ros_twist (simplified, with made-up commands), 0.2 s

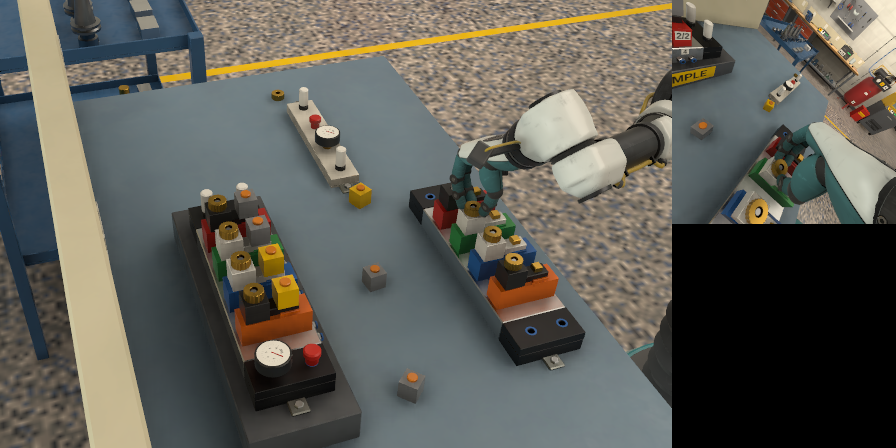R 606 -286 112, 0 -1 -100, -19 -98 0, 14, tips 8 33 123, 24 62 125, 6 63 125, -10 42 57, -22 42 51. Base. Camera 1391 294 858, -51 -57 -64, -76 65 3

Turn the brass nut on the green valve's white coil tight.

twist: {linear: {x: -0.002, y: -0.002, z: -0.002}, angular: {x: -0.01, y: 0.00, z: -0.95}}
gripper: {position: 0.000}
thumb: {thumb_x: 0.007, thumb_y: -0.008, thumb_z: 0.006}
index: {index_x: 0.000, index_y: 0.000, index_z: 0.000}
middle: {middle_x: 0.001, middle_y: 0.006, middle_z: 0.003}
ring: {ring_x: 0.001, ring_y: 0.004, ring_z: -0.005}
little: {little_x: 0.000, little_y: 0.000, little_z: 0.000}
cmd_vel: {linear: {x: 0.000, y: 0.000}, angular: {z: 0.00}}
